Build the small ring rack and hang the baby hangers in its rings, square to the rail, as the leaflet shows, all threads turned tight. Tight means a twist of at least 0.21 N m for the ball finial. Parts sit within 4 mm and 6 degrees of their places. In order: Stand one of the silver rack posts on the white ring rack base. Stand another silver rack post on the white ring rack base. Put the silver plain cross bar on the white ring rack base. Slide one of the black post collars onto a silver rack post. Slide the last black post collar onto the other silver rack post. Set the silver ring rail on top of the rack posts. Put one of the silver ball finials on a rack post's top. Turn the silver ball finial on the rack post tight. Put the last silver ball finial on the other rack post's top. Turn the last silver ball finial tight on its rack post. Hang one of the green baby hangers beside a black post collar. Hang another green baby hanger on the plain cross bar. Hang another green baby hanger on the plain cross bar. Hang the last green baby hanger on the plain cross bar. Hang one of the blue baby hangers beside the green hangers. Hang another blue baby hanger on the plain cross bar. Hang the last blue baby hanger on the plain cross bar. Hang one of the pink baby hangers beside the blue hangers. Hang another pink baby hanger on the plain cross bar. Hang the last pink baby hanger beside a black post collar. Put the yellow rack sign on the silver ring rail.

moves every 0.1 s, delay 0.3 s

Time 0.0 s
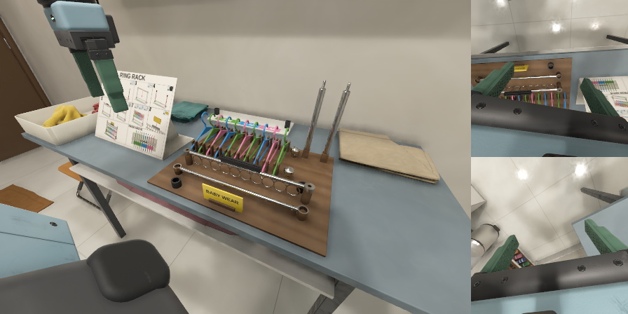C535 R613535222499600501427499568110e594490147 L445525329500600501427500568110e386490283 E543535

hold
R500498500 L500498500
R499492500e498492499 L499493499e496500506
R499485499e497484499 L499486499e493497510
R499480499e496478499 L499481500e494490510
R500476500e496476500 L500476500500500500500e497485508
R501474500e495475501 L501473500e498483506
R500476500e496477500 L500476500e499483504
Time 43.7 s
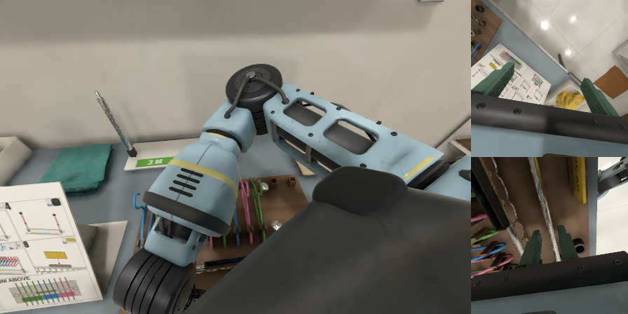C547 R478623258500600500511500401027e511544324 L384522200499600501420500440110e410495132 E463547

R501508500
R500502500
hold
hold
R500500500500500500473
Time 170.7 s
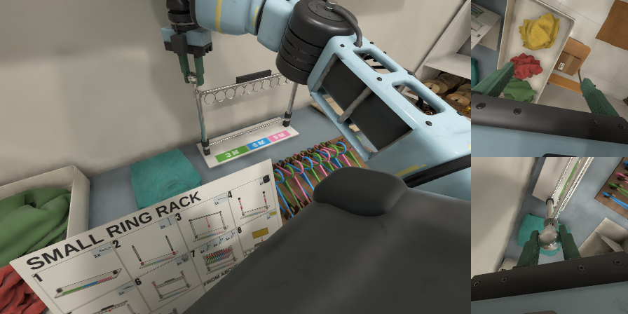C547 R472559377499600499593501462031e533522333 L384522200499600501420500440110e410495133 E463547

hold
R500502501
R499504501
R499505501
R500505500
R500505500
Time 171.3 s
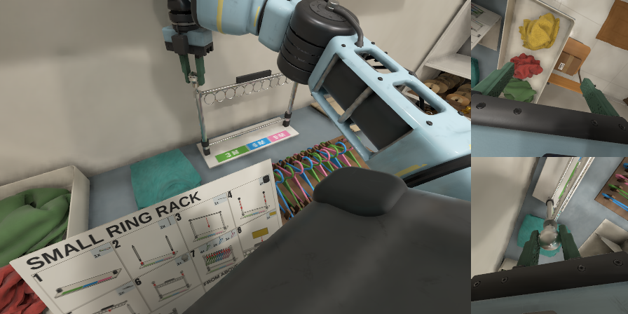C547 R472559377499600499593501462031e533523333 L384522200499600501420500440110e410495133 E463547

R500505500
R500504500
R500500500
hold
hold
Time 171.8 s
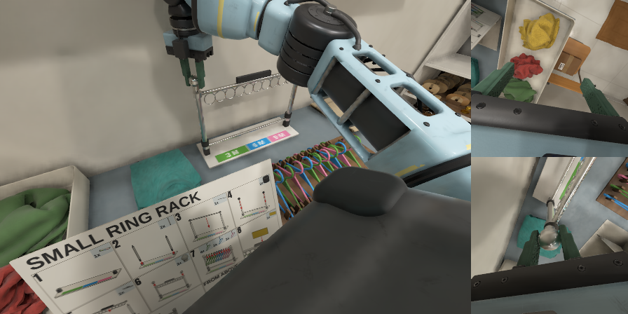C547 R472561377498600499593501462031e533524333 L384522200499600501420500440110e410495133 E463547

hold
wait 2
R500494500
R500487500
R499484500
R499486500
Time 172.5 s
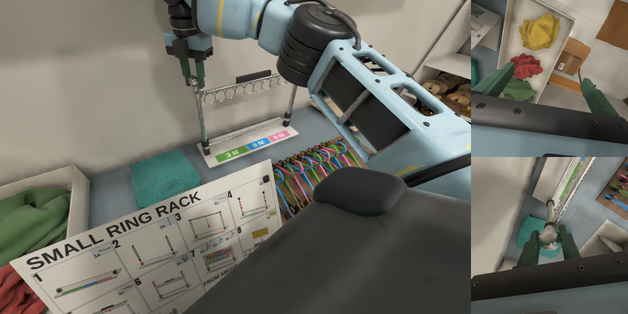C547 R472561377499600499593501462031e533523333 L384522200499600501420500440110e410495133 E463547

R500491500
R500496500
hold
hold
R501503499
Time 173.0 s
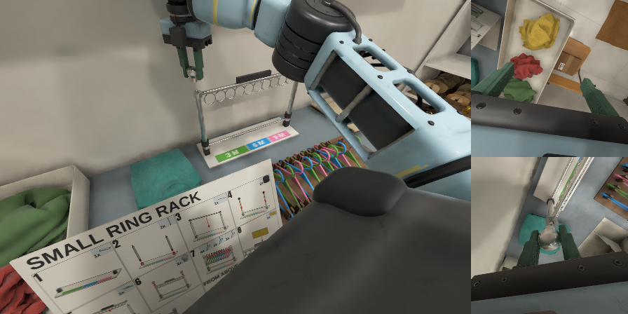C547 R472555377499600499593501462031e530520331 L384522200499600501420500440110e410495133 E463547

R501507498
R501510499
R500511500
R500509500
R500507500
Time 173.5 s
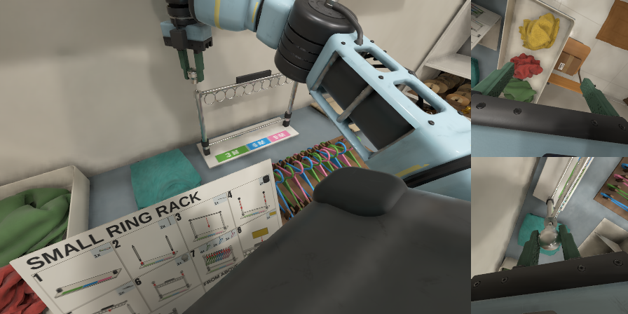C547 R472557377499600499593501462031e532522332 L384522200499600501420500440110e410495133 E463547

hold
hold
hold
R500501500
R500504500
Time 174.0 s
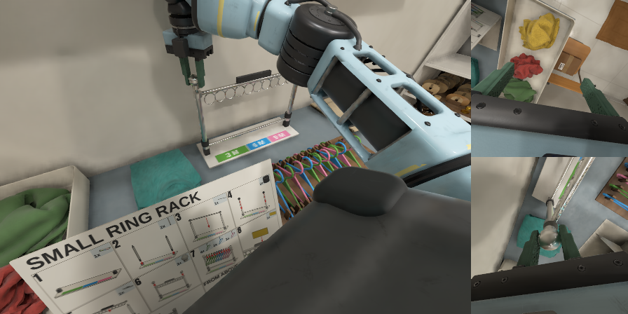C547 R472560377499600499593501462031e533524333 L384522200499600501420500440110e410495132 E463547

R500506500
R500505500
R500504500
hold
R500500500
hold
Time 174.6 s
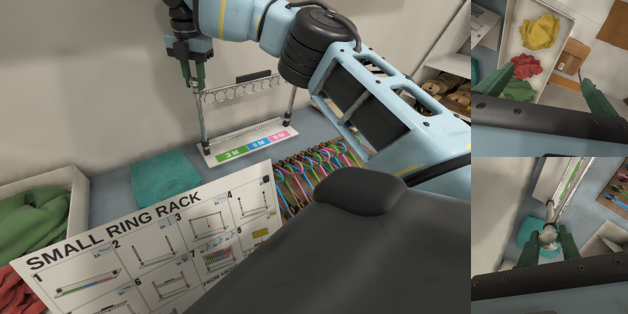C547 R472562377499600499593501462031e534525334 L384522200499600501420500440110e410495133 E463547

hold
hold
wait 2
R500500500500523500507
R500500500500546500500
R500500500500555500500
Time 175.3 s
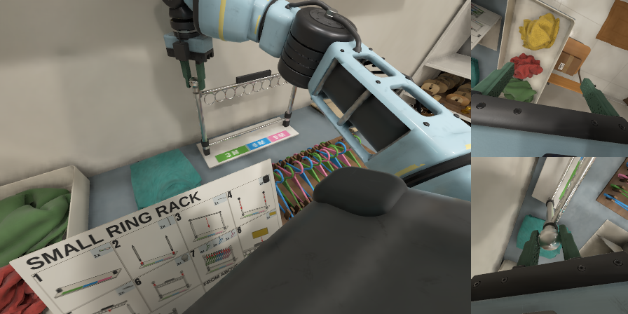C547 R472562377499600499593501462031e534525334 L384522200499600501420500440110e410495133 E463547

R500500500500555500500e500498499
R499500500500555501500
R499500500500556501500
R500500500500556500500e501499499
R500500500500555500500
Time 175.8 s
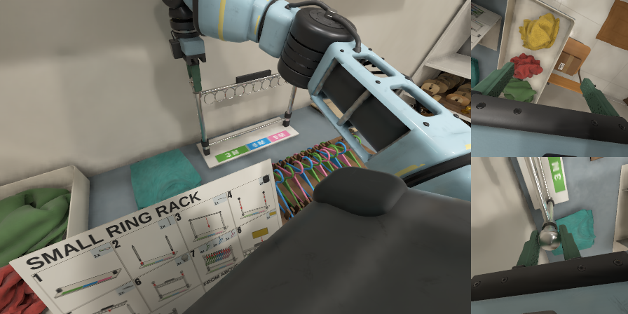C547 R472562377499600499523500403032e534525334 L384522200499600501420500440110e410495133 E463547

R500500500500555500500
R500500500500555500500e500498499
R500500500500555501500
R500500500500555501500
R500500500500555501500
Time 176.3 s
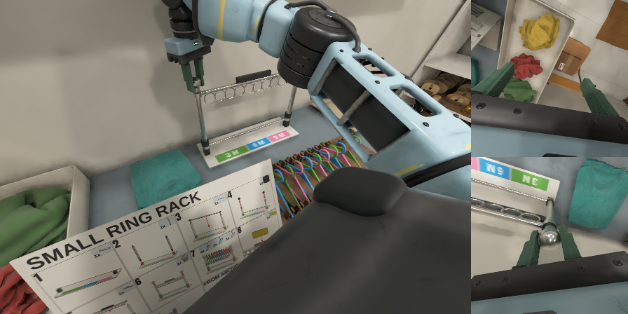C547 R472562377499600499428499430032e534524333 L384522200499600501420500440110e410495133 E463547

R500500500499556501500e500498500
R500500500499556501500
R499500500500556501500
R499500500500555501500e502497500
R500500500500555501500
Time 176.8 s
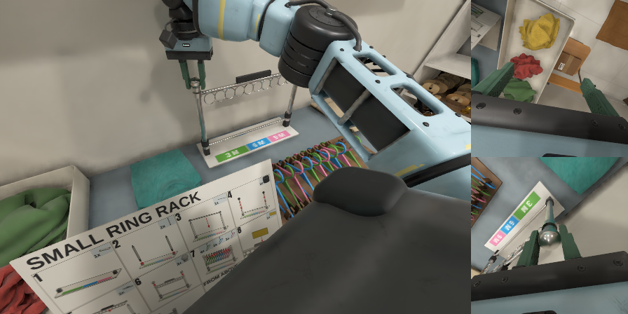C547 R472562377499600499403499526032e534524333 L384522200499600501420500440110e410495133 E463547

R500500501500556501500
R500500501500556501500
R500500501500555500500e500497499
R500500500500552500510
R500500500500533500509
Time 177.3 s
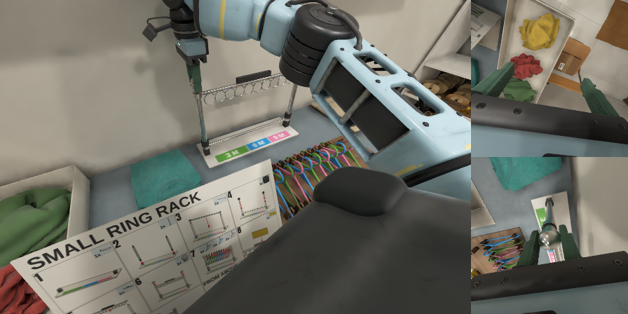C547 R472563377498600498473501596032e534524333 L384522200499600501420500440110e410495133 E463547

R500500500500512500500
hold
hold
hold
R500500500500496500500
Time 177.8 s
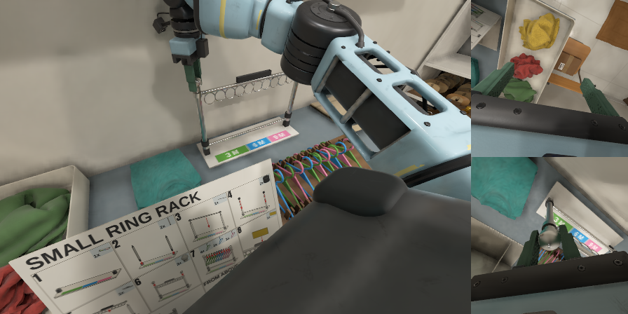C547 R472562377498600499523502597040e534523333 L384521200499600501420500440110e410495133 E463547

R500500500500477500500
R500500500501456500500
R500501500501447499500
R500500500500445499500e497500499
R500500500500445500500
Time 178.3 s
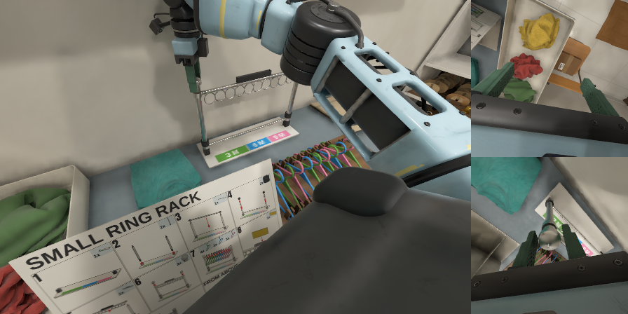C547 R472562377498600499489501599041e534523333 L384521200499600501420500440110e410495133 E463547

R500500500500445500500
R500501500500444499500e499501499
R499500500500444499500
R500499500500445500500
R500500499500445500500e500499501
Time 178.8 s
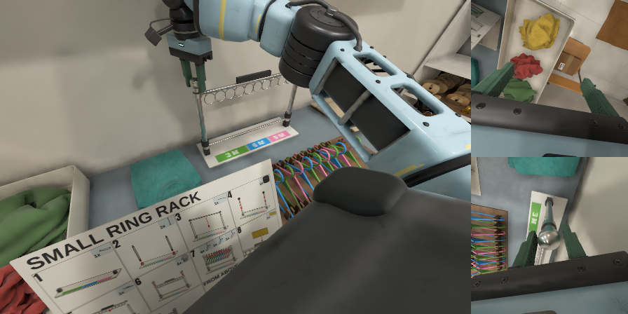C547 R472563377499600499409500542041e534524333 L384522200499600501420500440110e410495132 E463547

R500500500500445500500
R500500500500444500500
R500500500500444500500
R500500500501445499500e500498500
R500500500501445499500
